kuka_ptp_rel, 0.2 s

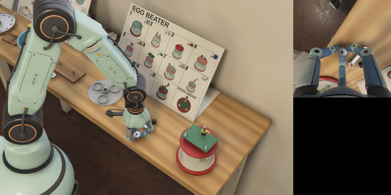R joints 39 12 133 12 29 -55, 249 -217 15, 0 0 -100, 99 10 0, 20, tips 0 -18 146, 16 9 146, -16 10 146. Torso joints 249. Base. Camera -356 -758 1170, 50 41 -76, 63 -78 0

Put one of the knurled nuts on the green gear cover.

PTP_REL {A1 0.01, A2 -0.14, A3 -0.02, A4 -0.06, A5 0.15, A6 0.05}
GRIP(5.6)
SET_thumb({thumb_x 0.0, thumb_y 1.0, thumb_z -0.7})
SET_index({index_x -0.4, index_y -0.9, index_z -1.3})
